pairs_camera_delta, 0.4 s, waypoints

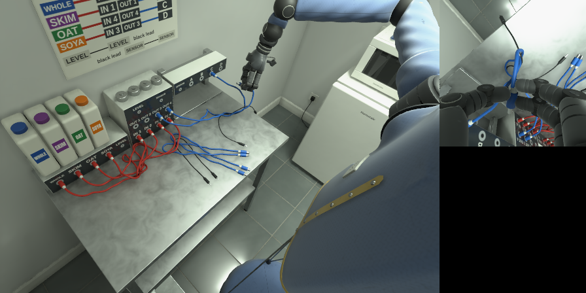R 112 -276 1154, -36 65 67, 12 74 -66, 6, tips 0 -15 158, 15 13 159, -15 14 160. Base. Camera 898, 10 -63 -77

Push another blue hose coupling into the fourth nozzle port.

position x=-19 y=-54 z=+29 rotation rx=-4.7 ry=+22.9 rz=+24.0 grip=-6 thumb thumb_x=+0 thumb_y=+9 thumb_z=-6 index index_x=+0 index_y=-7 index_z=-4 middle middle_x=+0 middle_y=-9 middle_z=-4 | base forward=+0 left=+0 turn_left=+0.0
